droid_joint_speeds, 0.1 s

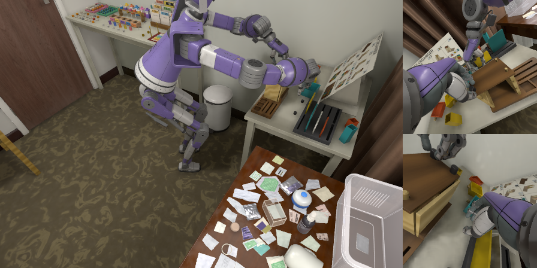R joints 117 46 -95 68 117 -51 -46, 638 -210 829, 1 2 -100, 54 84 2, 24, tips 15 28 124, 24 66 125, 6 67 125, -10 40 66. L joints 99 15 -64 106 40 -82 41, 537 -90 912, 13 -4 -99, -81 57 -13, 17, tips 15 -31 125, 24 -63 125, 7 -64 126, -10 -42 57. Torso joints 331. Base. Camera 108 -1185 1590, 0 68 -74, 100 -4 -3

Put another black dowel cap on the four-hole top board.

[-0.21, -0.40, 0.16, -0.76, 0.10, -0.12, -0.42, 0.75, 0.000, 0.000, 0.000, 0.000, 0.000, 0.000, 0.000, 0.000, 0.000, 0.000, 0.000, 0.000, 0.07, 0.24, 0.11, 0.32, 0.11, -0.06, -0.13, 0.81, 0.000, 0.000, 0.000, 0.000, 0.000, 0.000, 0.000, 0.000, 0.000, 0.000, 0.005, 0.016, 0.000, 0.000, 0.000, 0.00]
